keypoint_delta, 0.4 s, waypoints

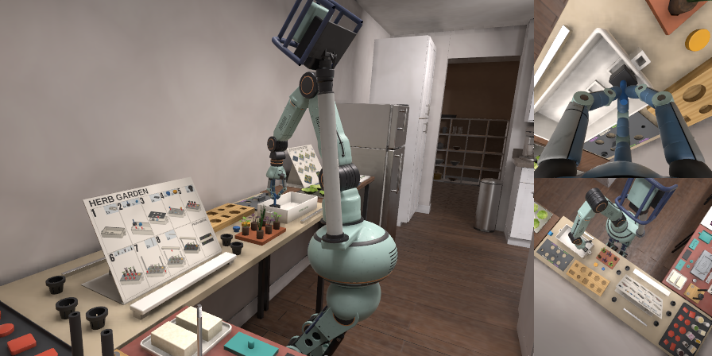R 52 401 1588, -1 100 1, -97 -1 24, 6, tips 0 -10 146, 11 6 146, -9 5 146. Base. Camera 517, 1 19 98, 100 -3 0

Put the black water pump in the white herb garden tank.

R506524500493501502502501499t500515492i479488485m520491487 B500500500
